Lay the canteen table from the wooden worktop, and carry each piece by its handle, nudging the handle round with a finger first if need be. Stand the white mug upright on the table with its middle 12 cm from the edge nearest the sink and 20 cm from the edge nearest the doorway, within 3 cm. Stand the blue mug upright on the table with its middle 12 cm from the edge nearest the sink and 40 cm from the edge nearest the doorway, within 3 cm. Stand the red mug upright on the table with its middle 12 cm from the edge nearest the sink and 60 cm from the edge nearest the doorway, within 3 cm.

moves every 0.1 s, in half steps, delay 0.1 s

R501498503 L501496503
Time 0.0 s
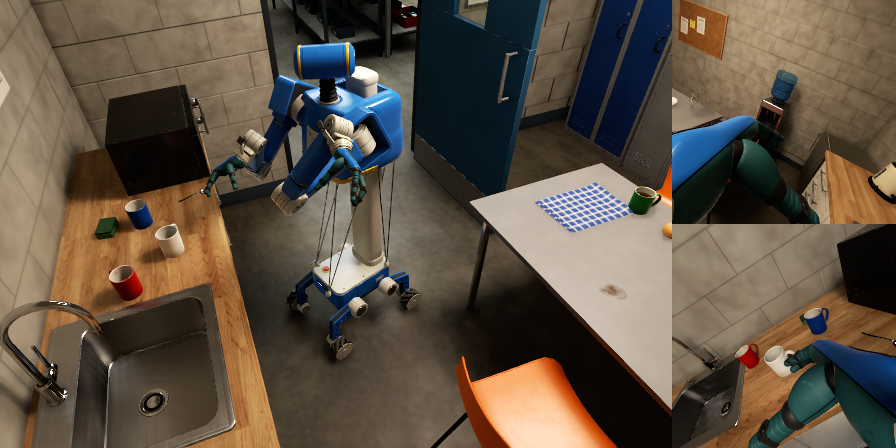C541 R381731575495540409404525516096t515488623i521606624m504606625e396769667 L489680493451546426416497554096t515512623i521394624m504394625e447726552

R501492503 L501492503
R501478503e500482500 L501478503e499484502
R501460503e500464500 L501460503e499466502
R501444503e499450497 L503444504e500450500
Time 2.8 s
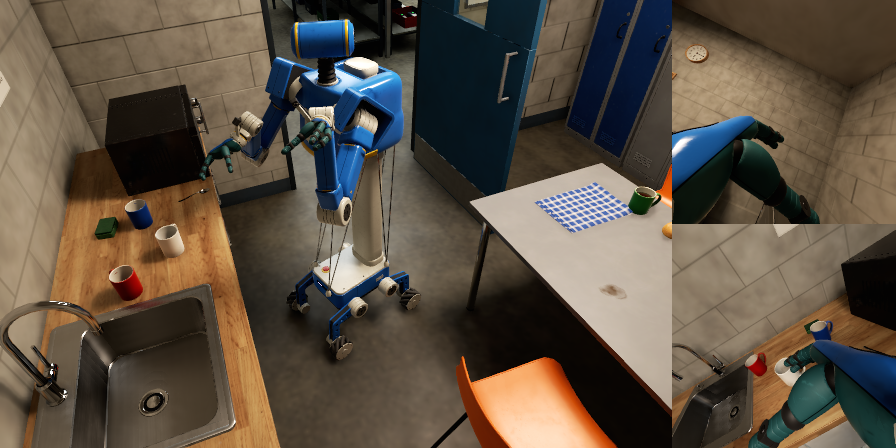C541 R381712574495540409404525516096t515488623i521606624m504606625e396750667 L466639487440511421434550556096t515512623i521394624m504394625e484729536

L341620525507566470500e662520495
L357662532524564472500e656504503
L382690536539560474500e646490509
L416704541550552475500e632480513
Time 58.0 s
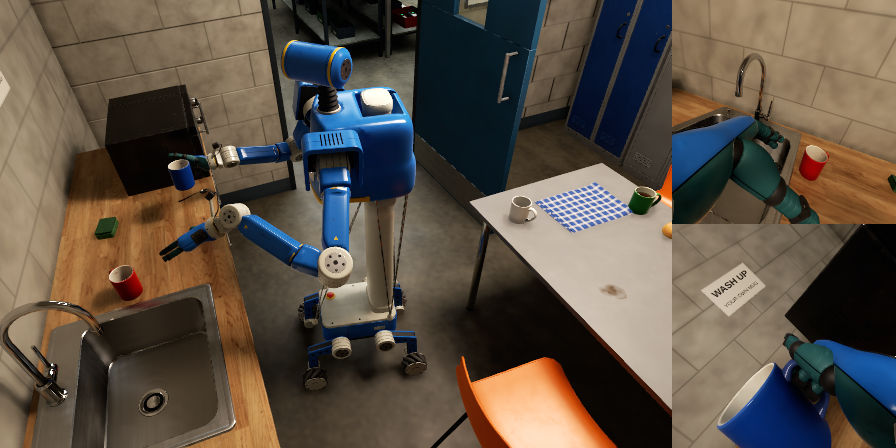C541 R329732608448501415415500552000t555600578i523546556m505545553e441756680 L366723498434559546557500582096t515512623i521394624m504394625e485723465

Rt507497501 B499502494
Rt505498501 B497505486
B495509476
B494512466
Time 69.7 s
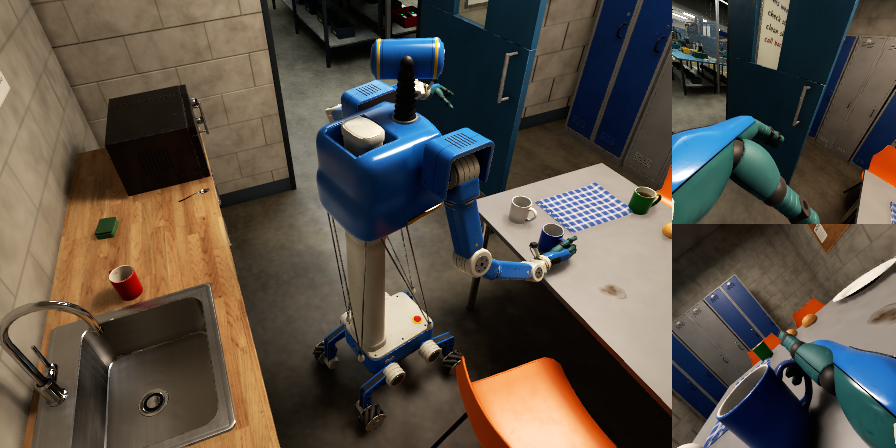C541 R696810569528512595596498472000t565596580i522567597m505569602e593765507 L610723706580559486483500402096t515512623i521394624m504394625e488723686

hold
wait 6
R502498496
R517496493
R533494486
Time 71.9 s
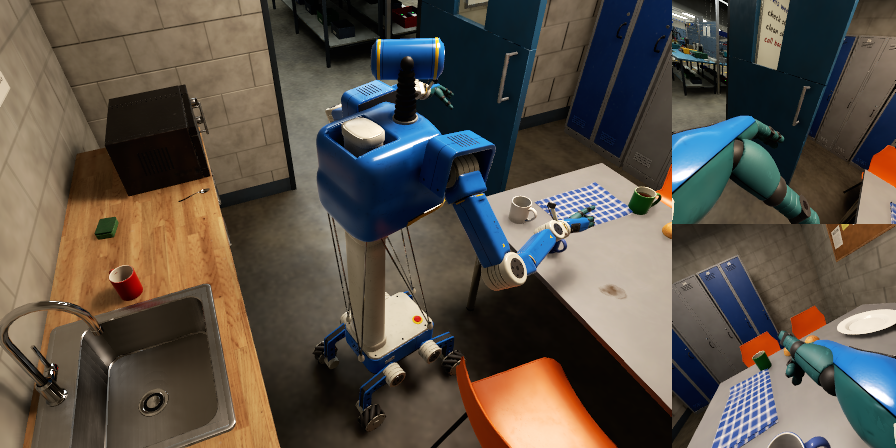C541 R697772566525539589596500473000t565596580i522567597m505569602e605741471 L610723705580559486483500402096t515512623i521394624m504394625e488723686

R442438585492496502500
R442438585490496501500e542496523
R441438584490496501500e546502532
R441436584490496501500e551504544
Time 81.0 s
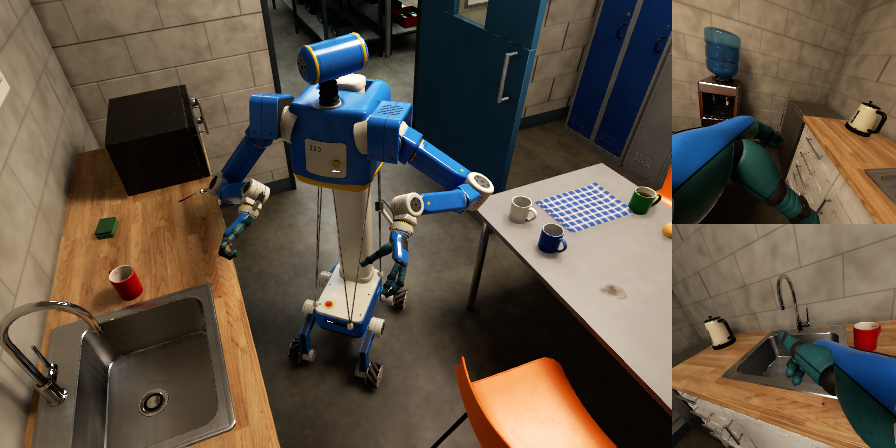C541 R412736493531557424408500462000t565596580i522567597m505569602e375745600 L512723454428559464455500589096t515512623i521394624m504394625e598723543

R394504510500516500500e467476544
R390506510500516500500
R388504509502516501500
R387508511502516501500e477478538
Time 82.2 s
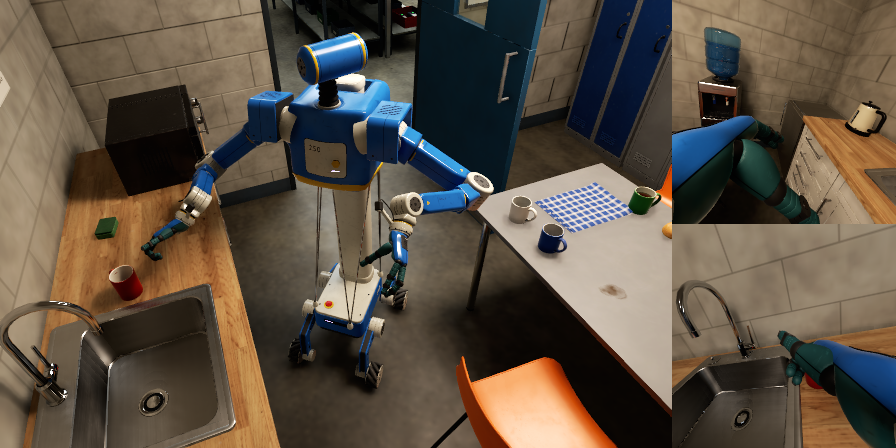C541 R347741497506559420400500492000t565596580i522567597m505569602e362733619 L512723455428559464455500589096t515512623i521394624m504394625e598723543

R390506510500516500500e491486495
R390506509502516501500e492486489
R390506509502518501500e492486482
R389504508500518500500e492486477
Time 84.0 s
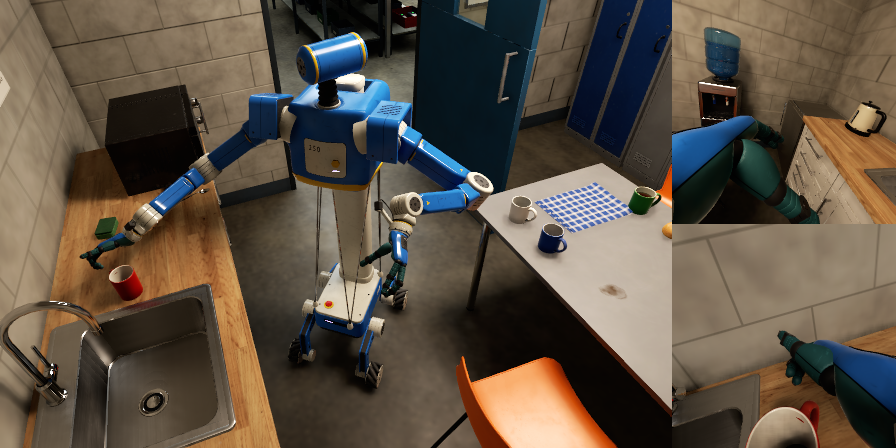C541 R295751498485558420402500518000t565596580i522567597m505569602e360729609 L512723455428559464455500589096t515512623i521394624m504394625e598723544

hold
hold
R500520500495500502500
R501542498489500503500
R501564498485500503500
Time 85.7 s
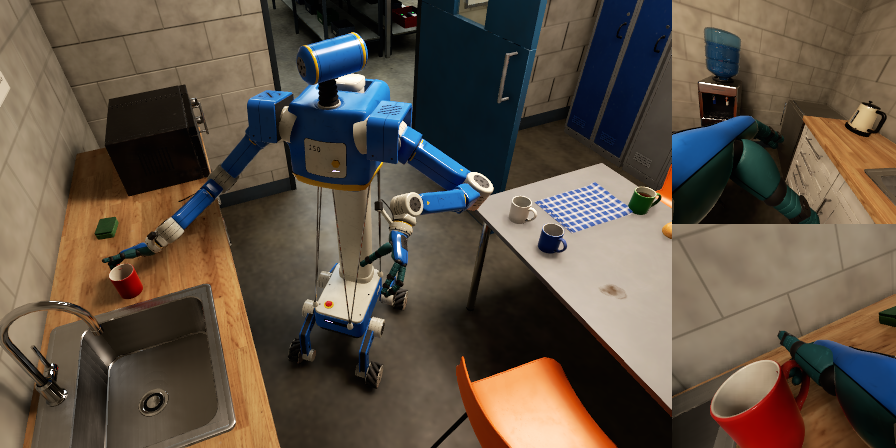C541 R301767506476547415404499527000t565596580i522567597m505569602e372745615 L512723455428559464455500589096t515512623i521394624m504394625e598723543

hold
R503496504498496499500
R504496505498490499500
R505498507498488499500
R505496507497486501500m500501500
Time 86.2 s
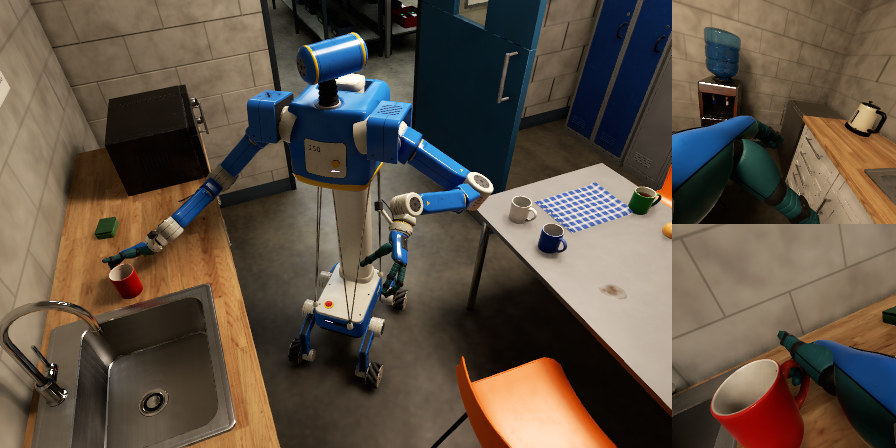C541 R302767506479546414403500524000t565596580i522567597m505568602e372745616 L512723455428559464455500589096t515512623i521394624m504394625e598723543

R505498507497486501500
R503498506498486499500
R503496506498488499500
R503496506498488499500
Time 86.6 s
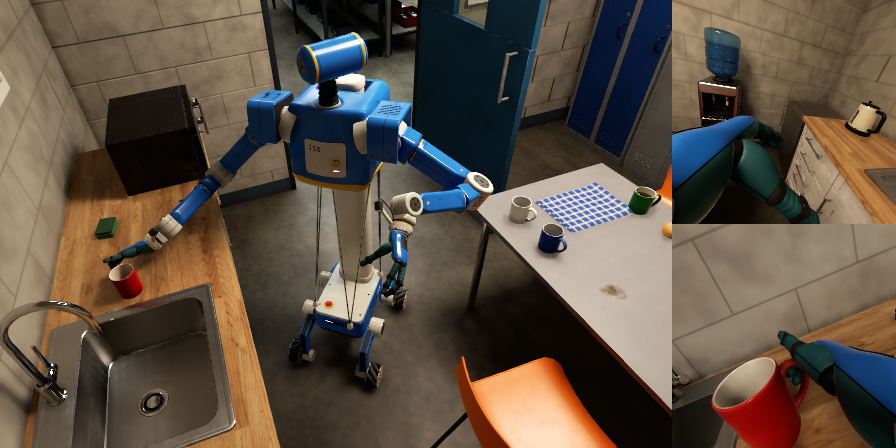C541 R303767507488545412401500514000t565596580i522567597m505569602e370743620 L512723455428559464455500589096t515512623i521394624m504394625e598723543

R506498506499486502500
R505498507500486500500m500499500
R505498507498486499500
R503496506498488499500
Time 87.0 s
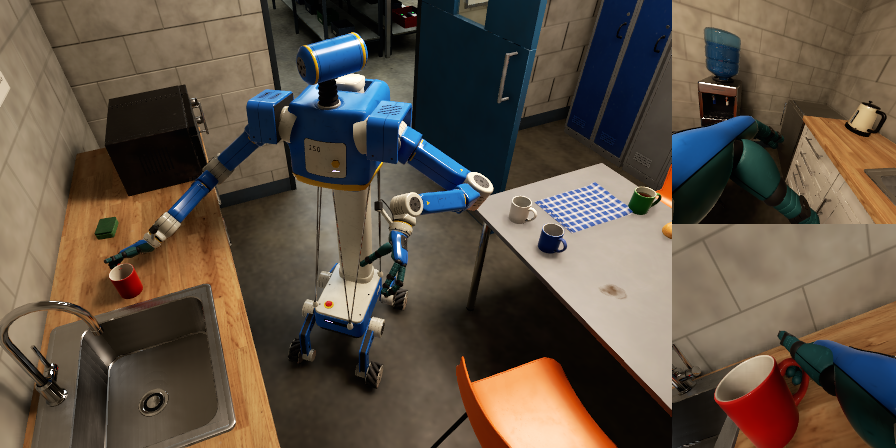C541 R304767507495545411400500506000t565596580i522567597m505569602e367740623 L512723455428559464455500589096t515512623i521394624m504394625e598723543

R504498505497486501500
R504498505497486501500
R504496505498486499500
R506496506498488499500
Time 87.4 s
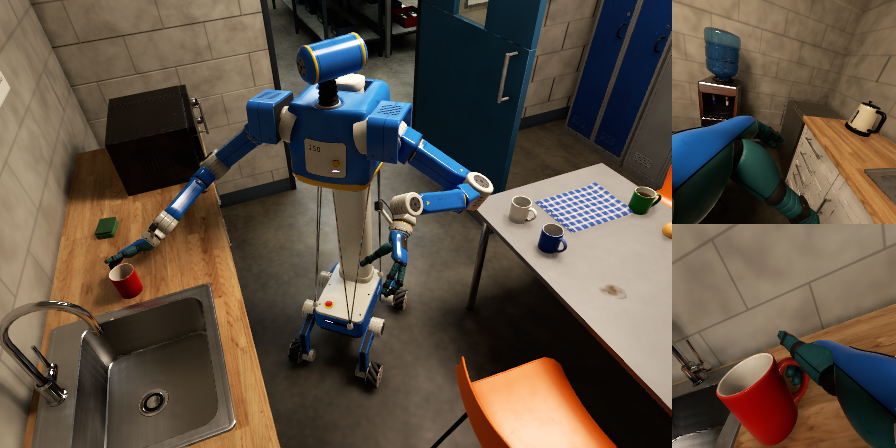C541 R305767508503543410400500497000t565596580i522567597m505568602e365736626 L512723455428559464455500589096t515512623i521394624m504394625e598723543

R506496506498488499500
R505498507497486501500
R504496505499486502500
R504496505500488500500
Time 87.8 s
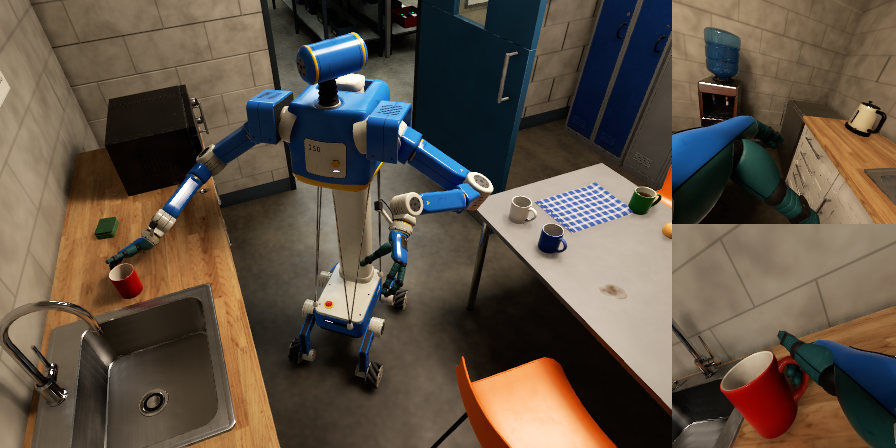C541 R306767509512542410401500487000t565596580i522567597m505568602e362732627 L512723455428559464455500589096t515512623i521394624m504394625e598723543

R503496504
R501496503498496499500
hold
hold
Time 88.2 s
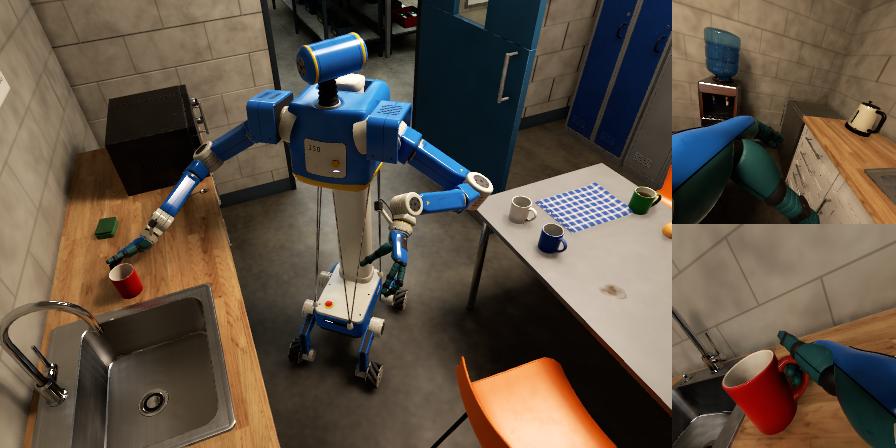C541 R307767509516542411402500483000t565596580i522567597m505568602e360728628 L512723455428559464455500589096t515512623i521394624m504394625e598723543

hold
R500498500i500491490m500491489
R501498498502502501500
R499500497i500492490m500492489
R499498497i500494490m500503505
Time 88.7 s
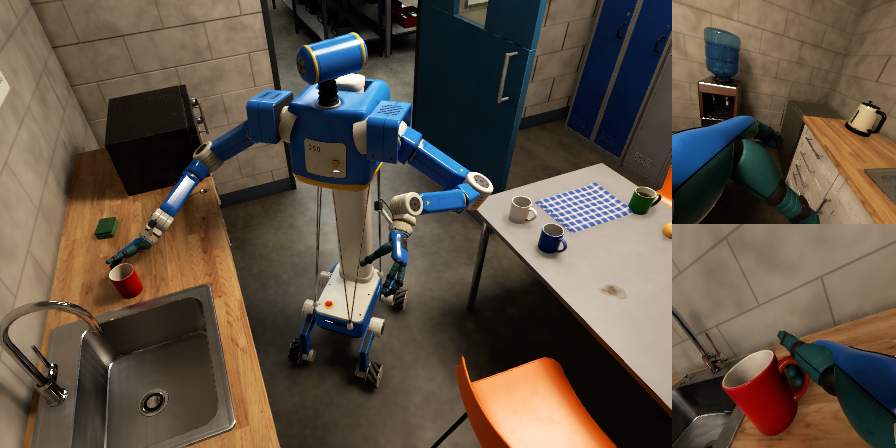C541 R306767509516542411402500483000t565596580i522561592m505563596e360728627 L512723455428559464455500589096t515512623i521394624m504394625e598723543

R497500496i500494490
Ri500494489
R500500496i500497496m500499499
R500500496t499500500i500500499
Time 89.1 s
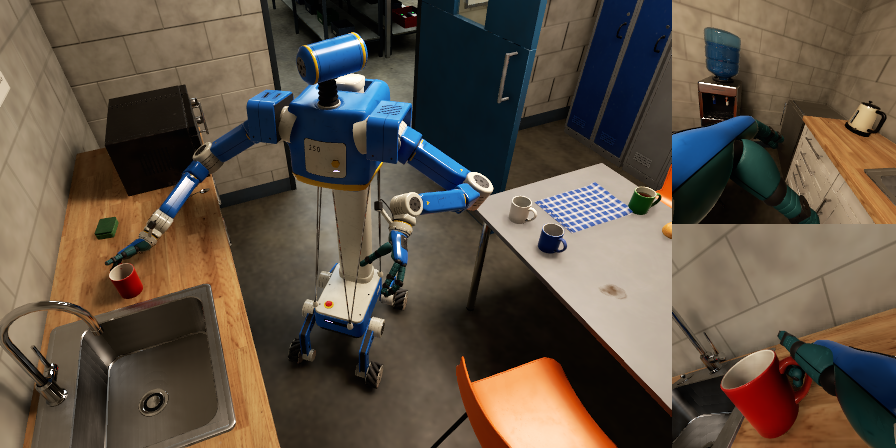C541 R306768508515542411401500483000t565596580i522552577m505564598e360729626 L512723455428559464455500589096t515512623i521394624m504394625e598723543

R498500495i500500499m500497497
R497498496t498501500m500497497
R499498497t496502499m500497496
R499498497t496502499i500500498m500497496
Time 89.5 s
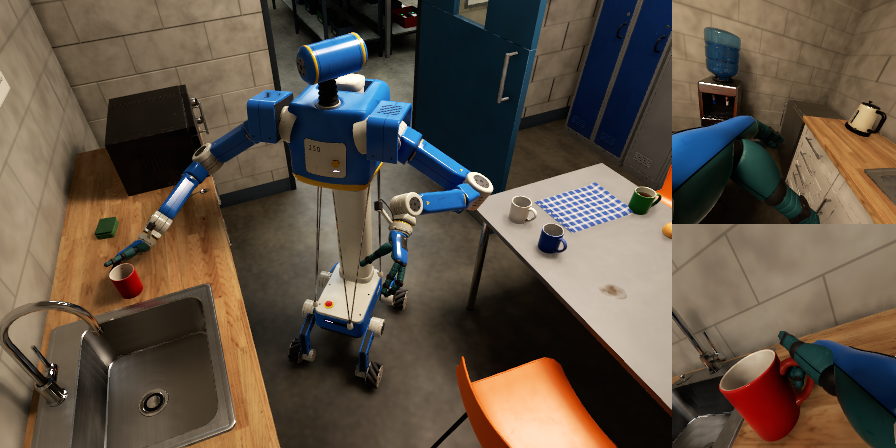C541 R305768507515542411401500483000t563596580i522551575m505560595e360729625 L512723455428559464455500589096t515512623i521394624m504394625e598723543

R499498497i500500498m500497496
R497498496t496502499i500500497m500497495
R497500496t496502499i500500497m500497495
R498500495t496502499i501500497m500498496
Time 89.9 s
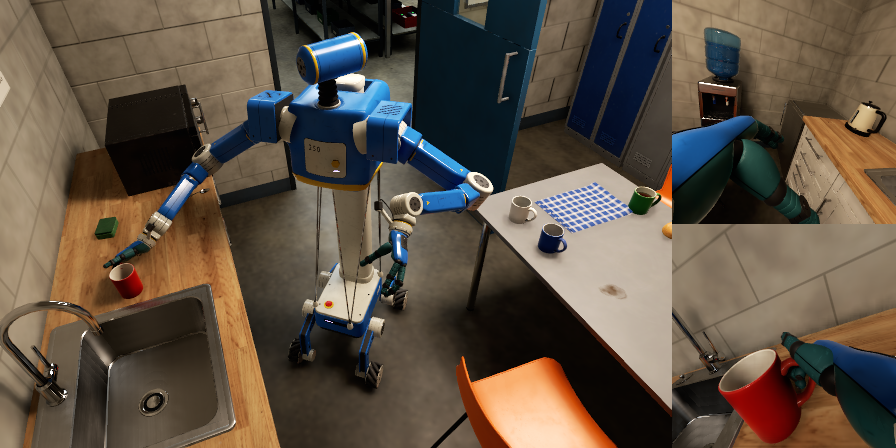C541 R305768506515542411401500483000t559598579i522551573m505557590e360729624 L512723455428559464455500589096t515512623i521394624m504394625e598723543

Rt497501499
R499498497m500499498
R497498496i500500498m500499498
R498498495t499500500
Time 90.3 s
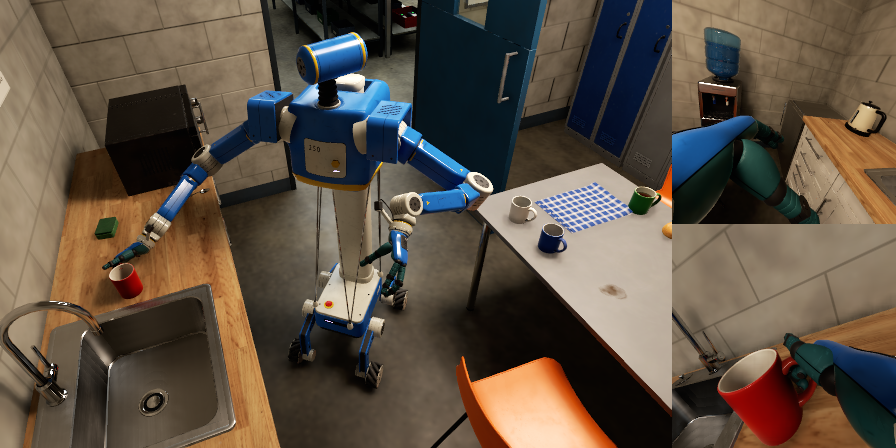C541 R304769505515542411401500483000t555600578i523551569m505555586e360729622 L512723455428559464455500589096t515512623i521394624m504394625e598723543

R498500495m500499498
Ri500500499m500499498
R499500497i500500499
R499498497i500500499m500499498
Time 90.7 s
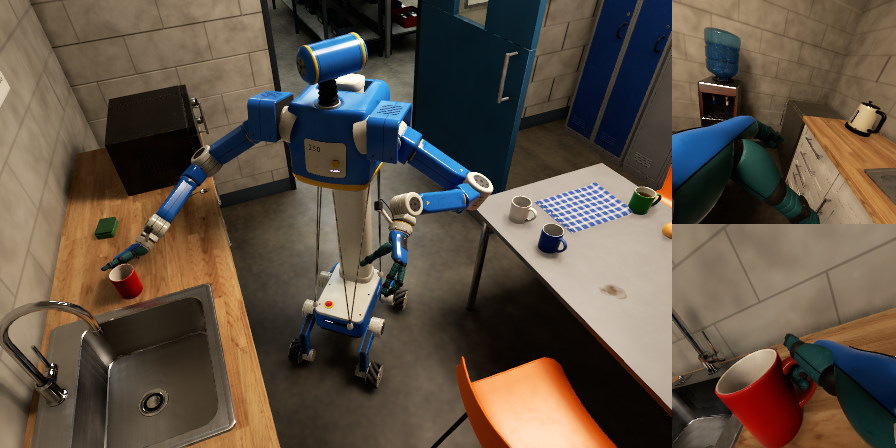C541 R304769504515542411401500483000t554600578i523551567m505553583e359729621 L512723455428559464455500589096t515512623i521394624m504394625e598723543

R499498497i500500498m500499498
Rm500499498
Rm500499498
Ri500500498m500499498
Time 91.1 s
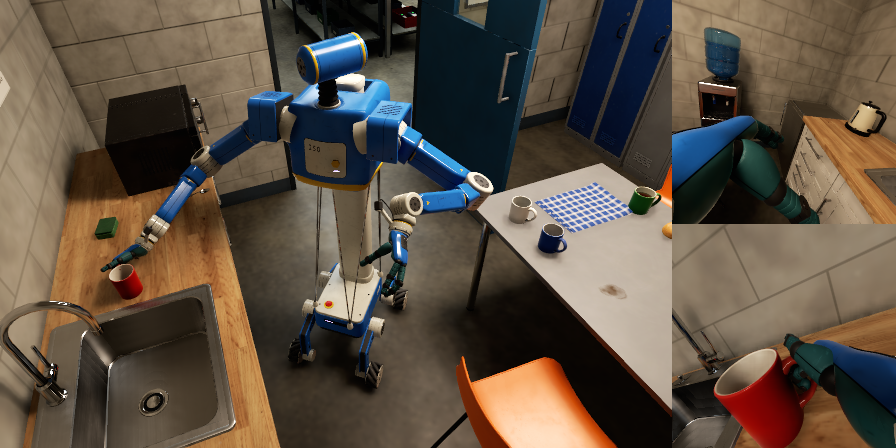C541 R303770503515543411401500483000t554600578i523551565m505552580e359729620 L512723455428559464455500589096t515512623i521394624m504394625e598723543

Rm500499498
Rm500499498
hold
Ri500500499m500499498
hold
Rm500500498
Ri500500499m500500498
hold
Rm500500498
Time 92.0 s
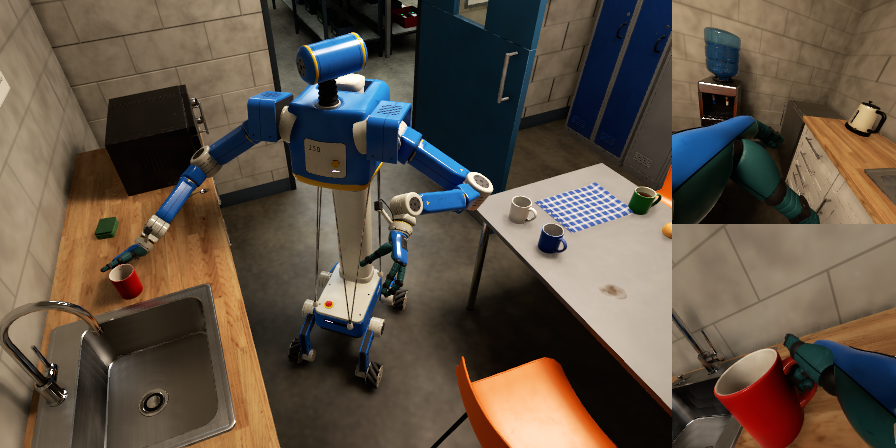C541 R303770503515543411401500483000t554600578i523550563m505550575e359728620 L512723455428559464455500589096t515512623i521394624m504394625e598723543

Ri500500499
Rm500500498
hold
Ri500500499m500500498
Rm500500499
Rm500500499
Rm500500498
hold
Ri500500498m500500497
Rm500500497
hold
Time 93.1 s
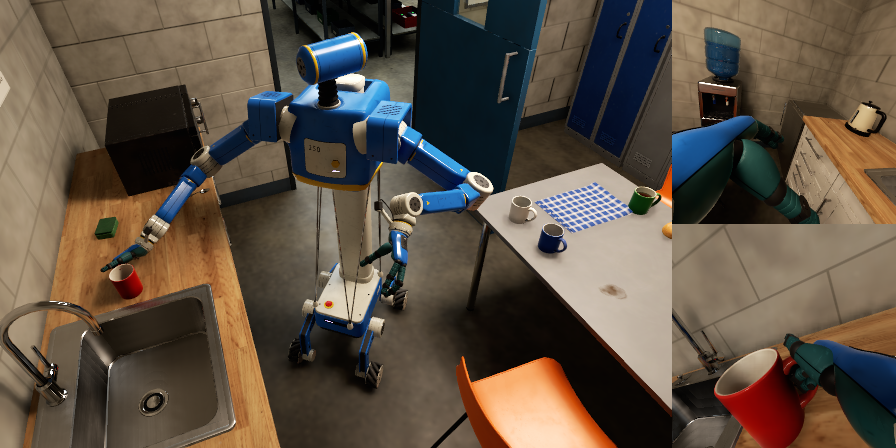C541 R303770503515542411401500483000t554600578i523549563m505550570e359729620 L512723455428559464455500589096t515512623i521394624m504394625e598723543

R503496504t501500500i500500498m500500497
Rt503499501
Rt506498501m500500497
R502490501494498499500t508497502i500501498
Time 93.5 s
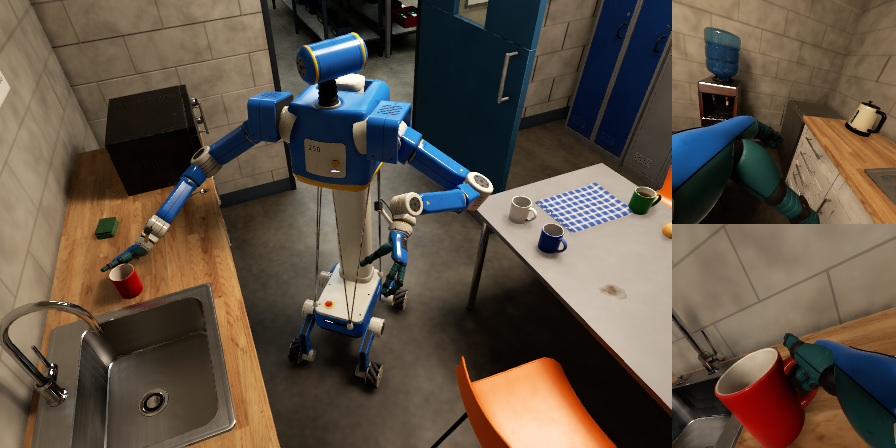C541 R303770503515542411401500483000t556600578i523549561m505549567e359729620 L512723455428559464455500589096t515512623i521394624m504394625e598723543

R502486501485498499500t507496501m500500497
R502480501479500497500
R502480501477500496500i501501498m500500498
R502476501475500496500t497501500i500500498
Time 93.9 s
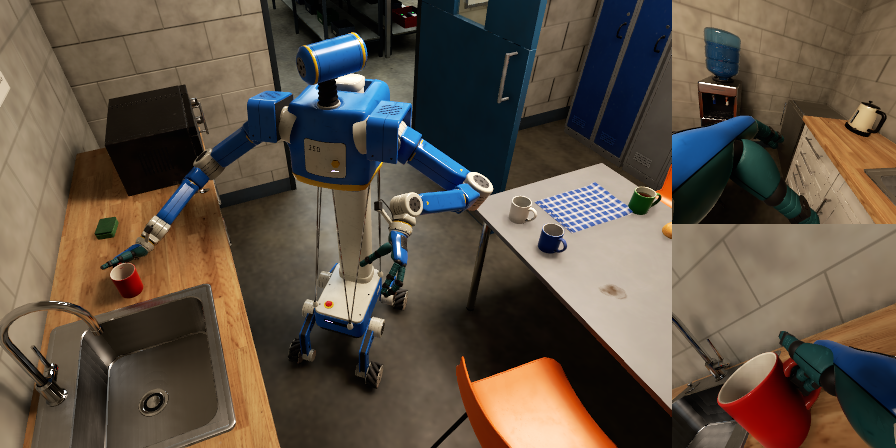C541 R303768503516535408402500483000t563596579i522548561m505549565e361732620 L512723455428559464455500589096t515512623i521394624m504394625e598723543

R502474501475500496500t495503499m500500498
R502468501475500496500t494503499
R501458503477500496500t494503499i501500500m500501500
R500442504479500497500
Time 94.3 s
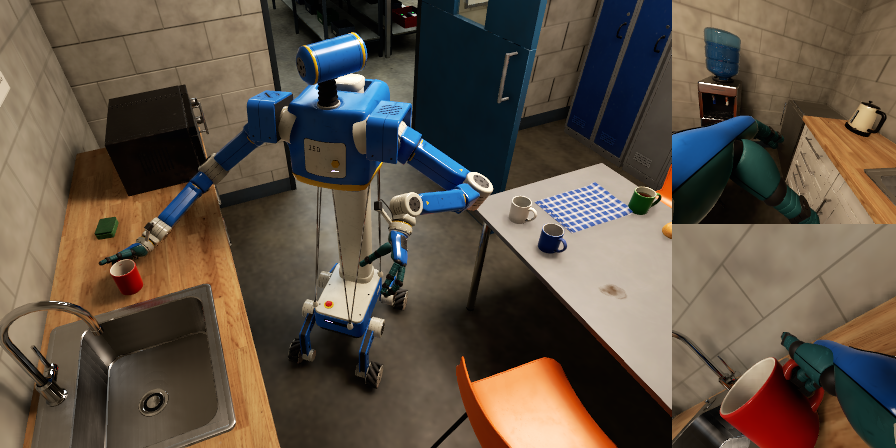C541 R303762502517517403402500482000t559598579i522547559m505548563e365737619 L512723455428559464455500589096t515512623i521394624m504394625e598723543

R499424506481500497500t497501499m500500499
R498404508486498497500i500501499m500501499
R500394512492498498500
R519396511494498499500t499500500m500501499
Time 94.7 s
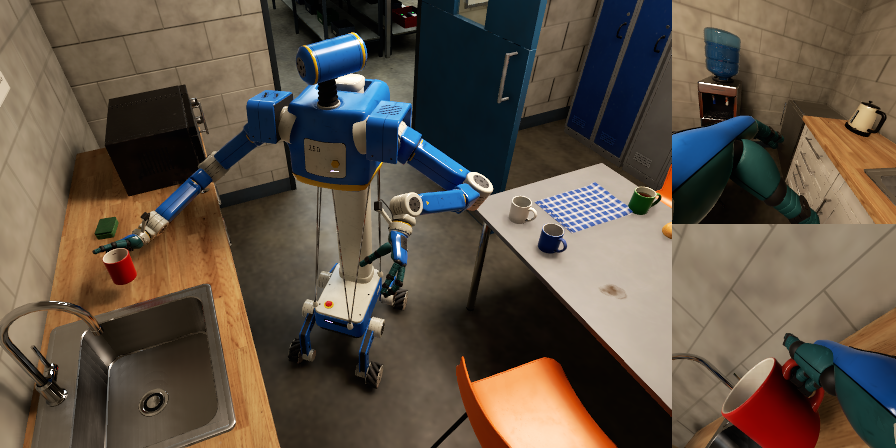C541 R303747503518506402402500482000t555600578i523547560m505548562e364736622 L512723455428559464455500589096t515512623i521394624m504394625e598723543

R547410510494498499500
R577438505496494500500i500501497m500501497
R599466502497492501500m500501497e528532529
R613486498497492501500m500501497e537542525
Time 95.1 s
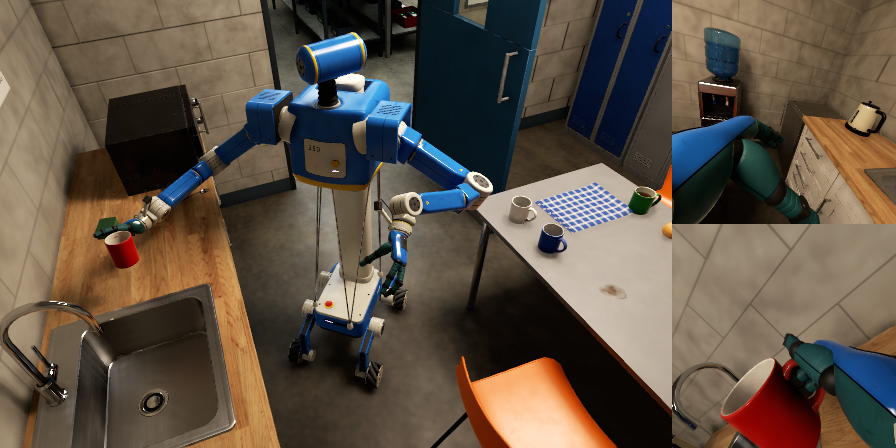C541 R312733505520503402402500480000t554600578i523547559m505548561e364734629 L512723455428559464455500589096t515512623i521394624m504394625e598723543

R613492498498494499500i500501497m500501497e542546519
R603492499498494499500m500501497
R591492500498492499500m500501497
R577494501m500501497
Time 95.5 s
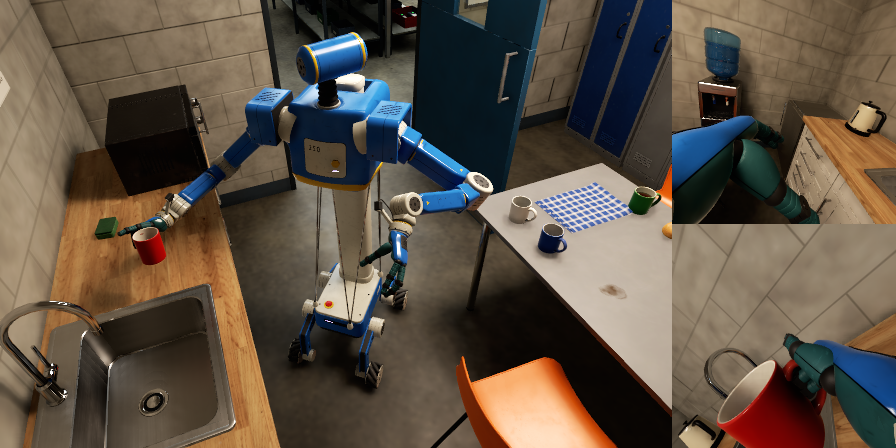C541 R331732504524503403403500476000t554600578i522546557m505547559e372743633 L512723455428559464455500589096t515512623i521394624m504394625e598723543

R562494500497494501500m500501497
R538496500i501502499m500501497
R518494501500498500500m500501497
Rm500501497
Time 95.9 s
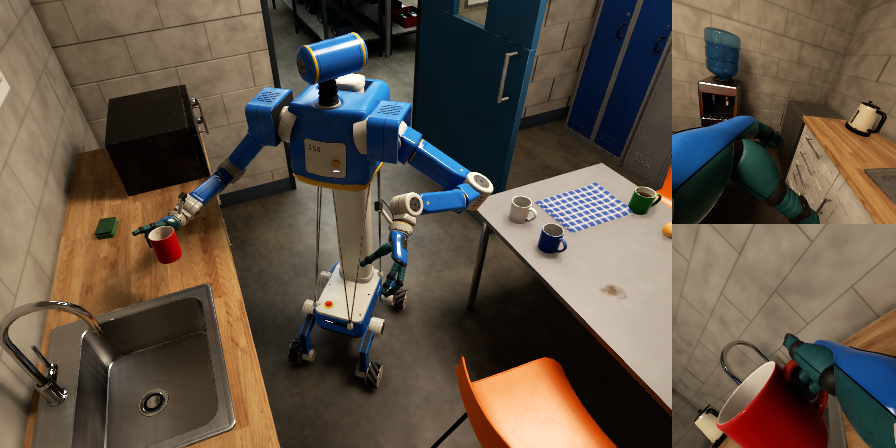C541 R344732503527501404404499473000t554600578i523546556m505546556e377748634 L512723455428559464455500589096t515512623i521394624m504394625e598723543

Rt503500501m500502497
Rt505498501m500502497
R501496503t507497501m500502497 B500500501
Rt507497501 B501500504
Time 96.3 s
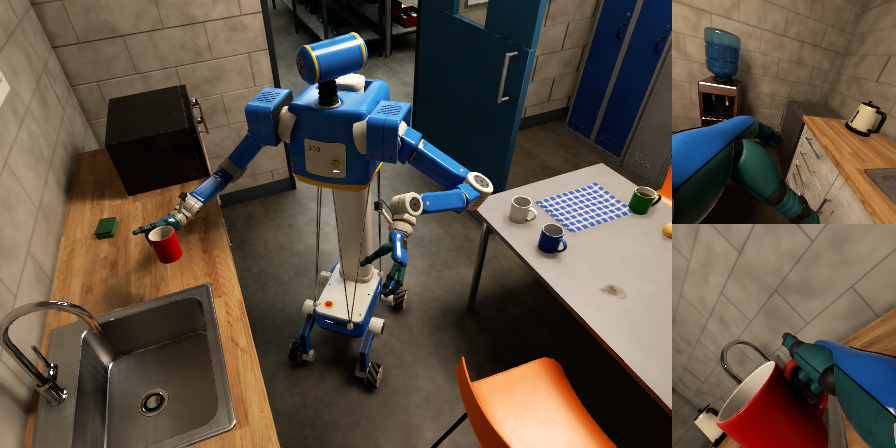C541 R344732503527502404404500473000t557599579i523546556m505545555e377748634 L512723455428559464455500589096t515512623i521394624m504394625e598723543

R501496503 B503500509
B504500515
B506501521
B507501526
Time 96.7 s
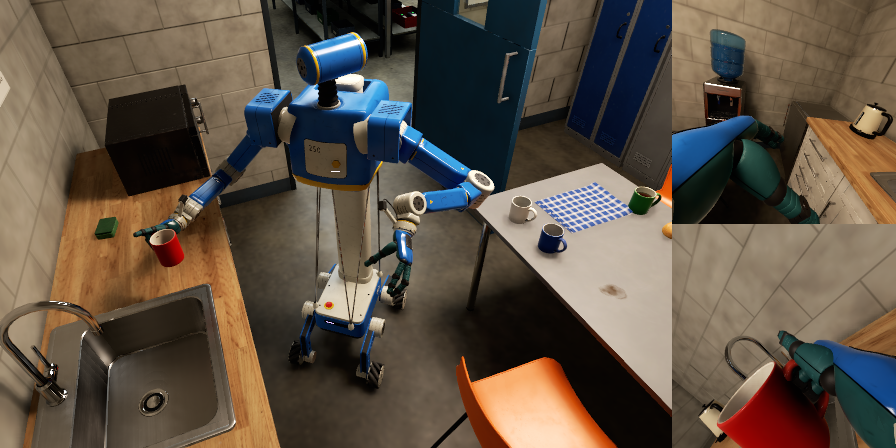C541 R347732498530502405405500470000t565595580i523546556m505545553e376747631 L516723454429559461452500588096t515512623i521394624m504394625e599723545

B509501531
B510501536
B511501541
B512501546
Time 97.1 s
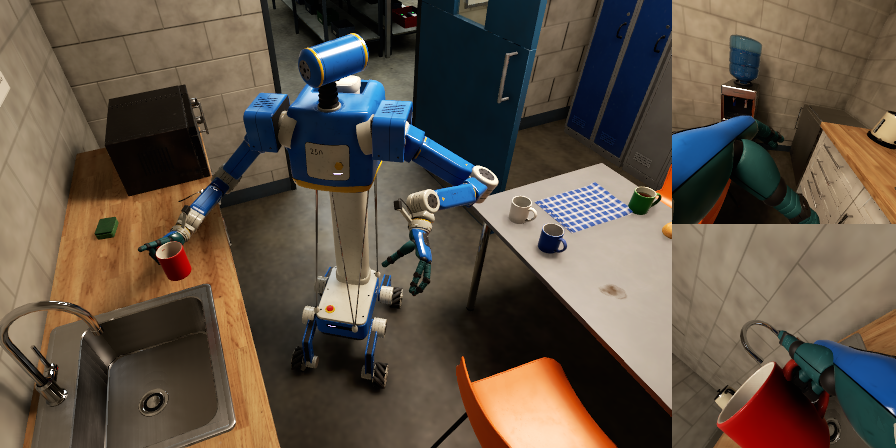C541 R356732484538502407407500462000t565595580i523546556m505545553e375747617 L529723454432559456445500584096t515512623i521394624m504394625e604723552

B514501550
B515502555
B516502559
B517502563
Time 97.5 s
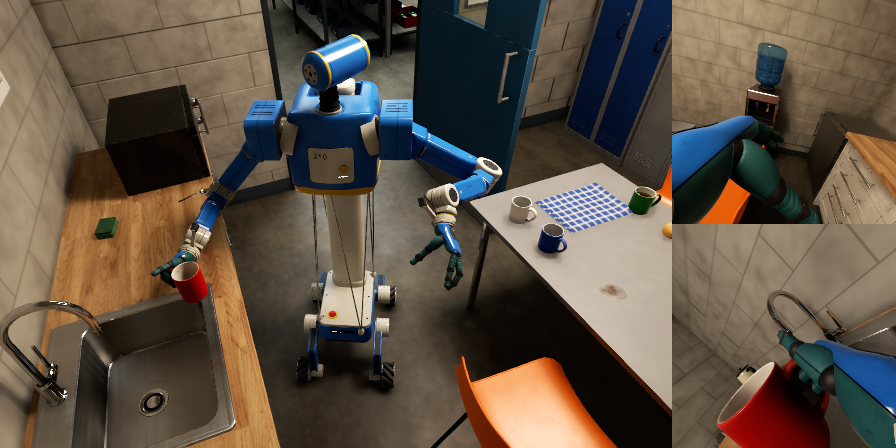C541 R374732461551502414414500449000t565595580i523546556m505545553e374748595 L550723456439559447434500575096t515512623i521394624m504394625e611723564

B519502567
B520503571
B520503573
B521503577
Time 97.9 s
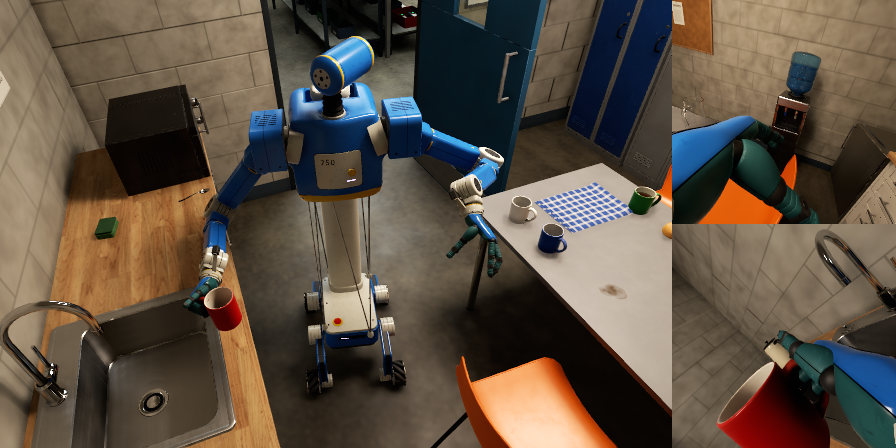C541 R409732431568502427427500432000t565595580i523546556m505545553e378748567 L581723465453559435419500559096t515512623i521394624m504394625e617723581

B521503579
B522503582
B523503584
B524503586
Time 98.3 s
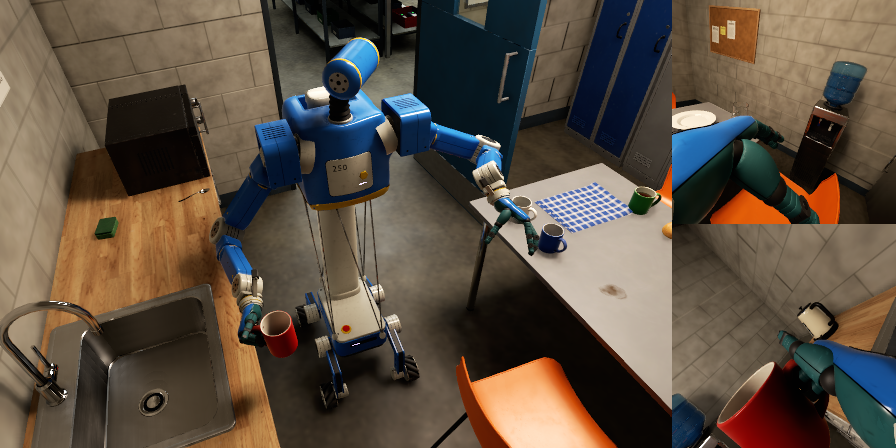C541 R453732409583502445445500417000t565595580i523546556m505545553e391748534 L612723482469559425408500538096t515512623i521394624m504394625e620723602

B523503587
B524504589
B525504590
B525504590
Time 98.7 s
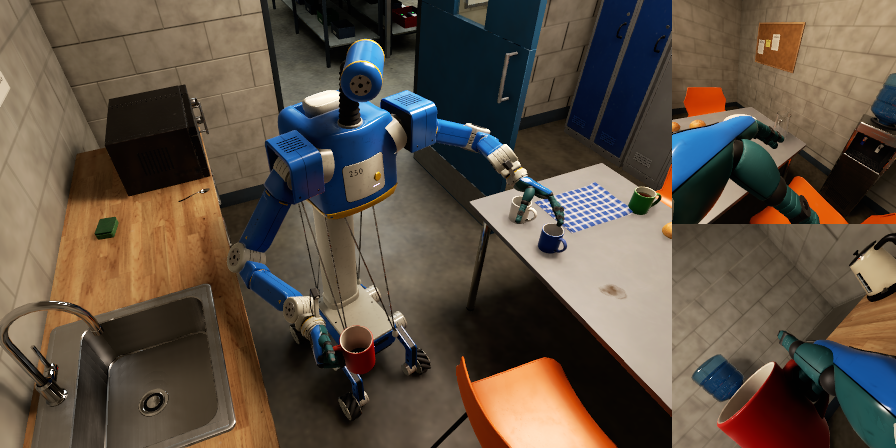C541 R504732396595502468468500405000t565595580i523546556m505545553e413748502 L640723507489559420401500513096t515512623i521394624m504394625e617723626

B524503589
B524503590
B524504590
B524504588
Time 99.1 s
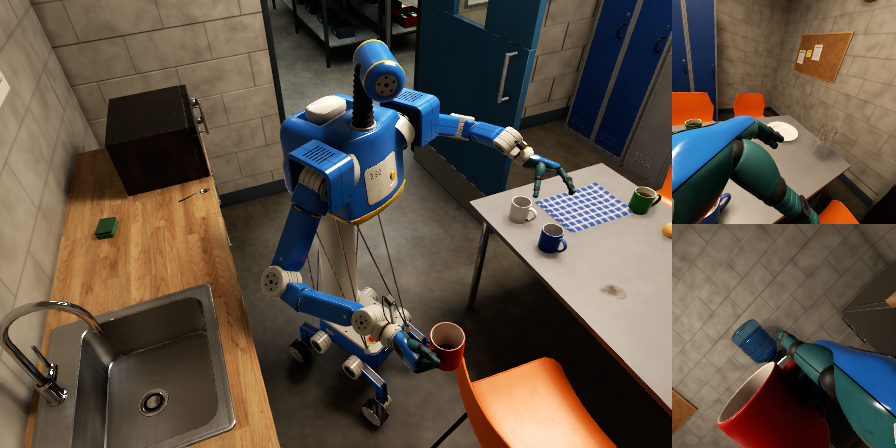C541 R552732397599502490490500400000t565595580i523546556m505545553e443748476 L659723536507559420400500491096t515512623i521394624m504394625e608723649

B524503588
B524503587
B523504586
B523503583
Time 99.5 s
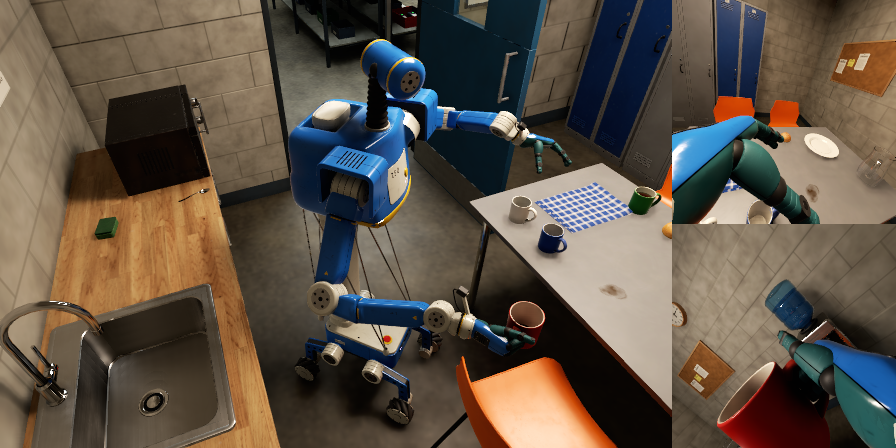C541 R610732413598502519519500402000t565595580i523546556m505545553e478748459 L673723577530559425407500463096t515512623i521394624m504394625e594723668

B522503580
B522503579
B520503575
B519502572
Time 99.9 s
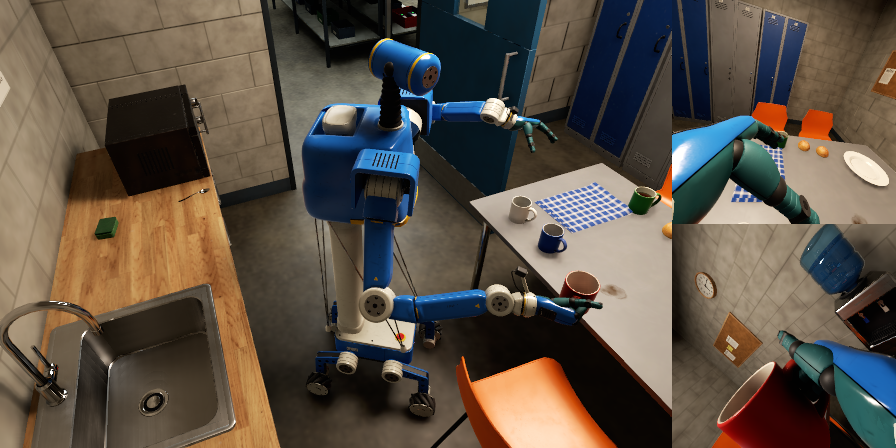C541 R652732438591502541541500409000t565595580i523546556m505545553e513748452 L675723612547559434418500442096t515512623i521394624m504394625e577723683

B518502568
B518502565
B517502561
B516502557
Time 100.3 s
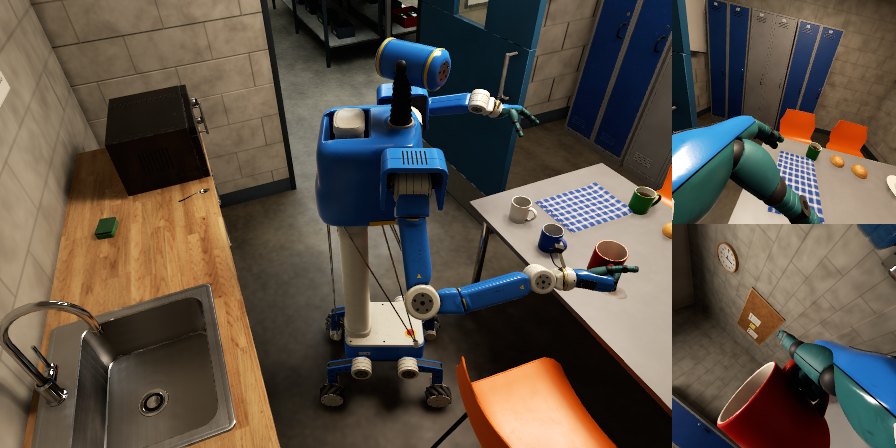C541 R682732466581502558558500419000t565595580i523546556m505545553e544748453 L670723641559559444431500427096t515512623i521394624m504394625e560723691

B514502552
B513502548
B512501543
B511501539
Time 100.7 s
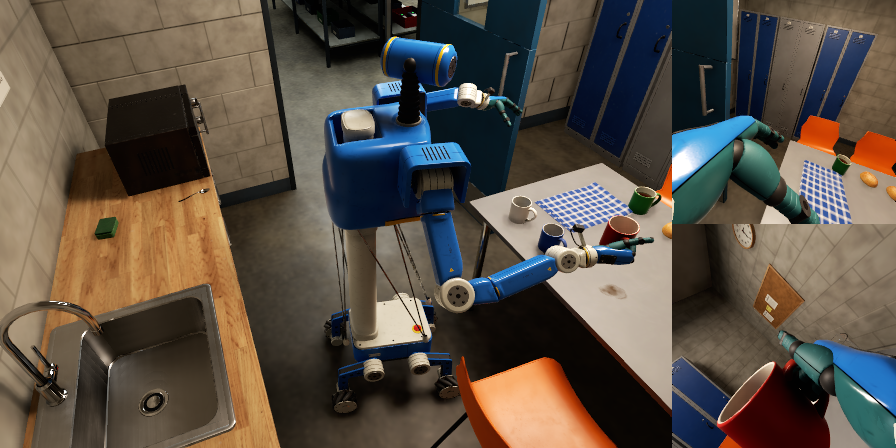C541 R701732491572502569569500428000t565595580i523546556m505545553e567748458 L664723662566559454443500418096t515512623i521394624m504394625e546723695

B509501535
B507501528
B506500523
B505500518
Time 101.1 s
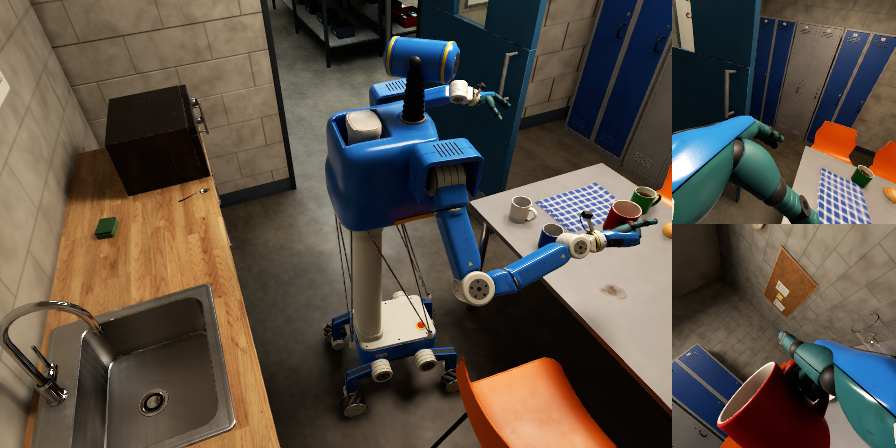C541 R710732507566502575575500434000t565595580i523546556m505545553e582748463 L658723674570559460450500413096t515512623i521394624m504394625e536723697

B504500513
B502500508
hold
hold
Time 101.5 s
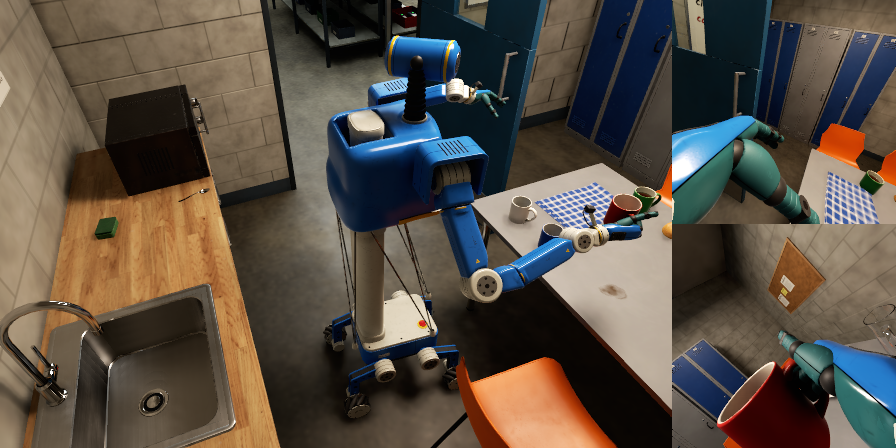C541 R714732514562502578578500438000t565595580i523546556m505545553e588748465 L655723680572559463454500411096t515512623i521394624m504394625e532723697

hold
hold
hold
R499518502499502502500
R498540504497502501500
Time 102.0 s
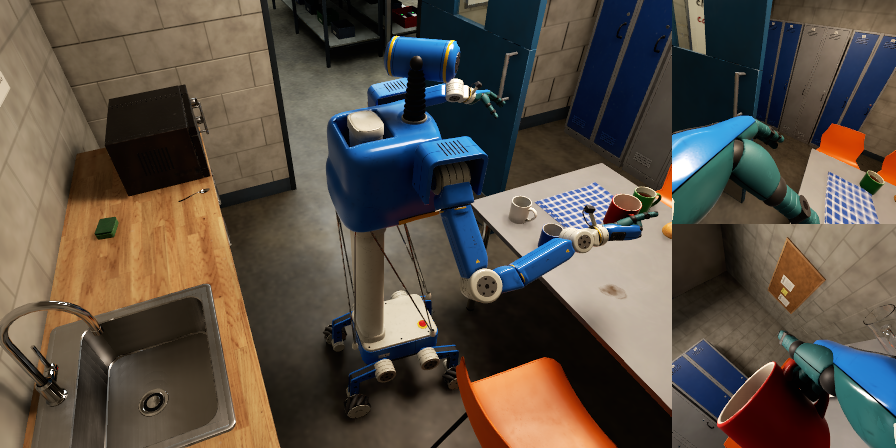C541 R713732514562502578578500438000t565595580i523546556m505545553e588747465 L655723679572559463454500411096t515512623i521394624m504394625e532723697

R499566506496504503500
R499578506494506503500
R500594509494506503500
R500602509494506503500
